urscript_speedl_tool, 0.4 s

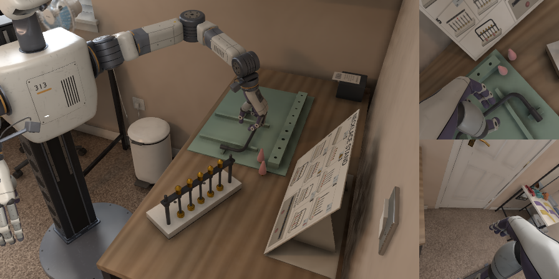R -436 655 547, 0 100 0, 39 0 -92, 96, tips 15 -12 123, 21 106 124, 4 106 125, -13 107 122, -28 104 102. L 128 787 1078, -34 93 15, -83 -37 41, 24, tips 16 -27 125, 24 -66 125, 6 -66 125, -10 -40 66, -21 -39 59. Base. Camera 897, 0 62 78, 100 1 0

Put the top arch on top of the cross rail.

speedl(in_tool([0.000, 0.000, 0.000, 0.00, 0.00, 0.00]), a=5) # right
rq_move(0) # right
set_thumb([0.000, 0.000, 0.000]) # right
set_index([0.000, 0.000, 0.000]) # right
set_middle([0.000, 0.000, 0.000]) # right
set_ring([0.000, 0.000, 0.000]) # right
set_little([0.000, 0.000, 0.000]) # right
speedl(in_tool([-0.124, -0.051, 0.085, -0.11, 0.02, -0.11]), a=5) # left
rq_move(190) # left
set_thumb([0.000, 0.000, 0.000]) # left
set_index([0.000, 0.000, 0.000]) # left
set_middle([0.000, 0.000, 0.000]) # left
set_ring([0.000, 0.000, 0.000]) # left
set_little([0.000, 0.000, 0.000]) # left
set_base([0.000, 0.000, 0.000])
